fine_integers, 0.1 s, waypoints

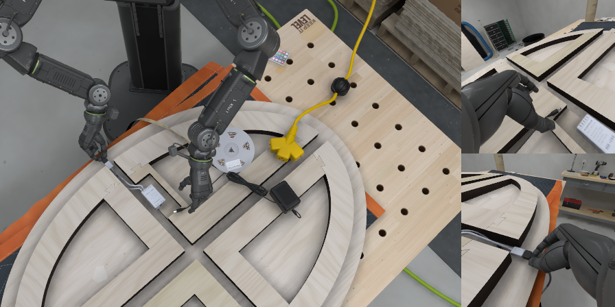R 558 -63 31, 39 41 -83, 70 -71 -2, 0, tips 13 30 105, 13 48 105, 6 38 53, -9 36 47, -19 35 43. L 704 205 122, 21 -39 -90, -90 -43 -2, 41, tips 12 -3 105, 12 -75 105, 6 -36 63, -8 -34 55, -18 -33 50. Camera 1196 257 1643, -39 4 -92, -5 100 6
55784,-6334,3052,-25849,-10463,-7820,17,1276,3024,10462,1332,4846,10509,555,3756,5331,-857,3564,4743,-1859,3484,4333,70365,20453,12152,24199,-15283,5786,4052,1235,-268,10470,1234,-7517,10522,555,-3643,6258,-805,-3404,5512,-1806,-3284,5014

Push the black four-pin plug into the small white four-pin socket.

55779,-6395,3029,-25910,-10488,-7816,116,1385,3857,10188,1433,4067,10236,553,3755,5340,-864,3554,4723,-1829,3486,4349,70794,20763,12084,24414,-15158,5828,3983,1249,-340,10461,1236,-7531,10521,556,-3644,6267,-806,-3409,5468,-1782,-3288,4940
